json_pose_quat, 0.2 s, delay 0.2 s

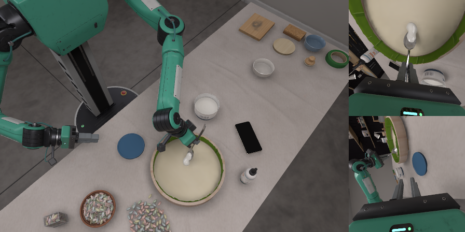R 495 -258 123, 58 72 -39, -26 -30 -92, 20. L 788 5 122, 37 37 -85, -92 30 -27, 7. Camera 968 -314 976, -32 35 -88, 73 68 0
{"right": {"position": [0.495, -0.258, 0.123], "rotation": [0.520, -0.785, 0.283, -0.181], "gripper": 0.020}, "left": {"position": [0.788, 0.005, 0.122], "rotation": [0.271, -0.593, 0.758, 0.032], "gripper": 0.007}}

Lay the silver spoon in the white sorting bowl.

{"right": {"position": [0.495, -0.259, 0.123]}, "left": {"position": [0.787, 0.011, 0.124], "rotation": [0.270, -0.594, 0.757, 0.032], "gripper": 0.000}}
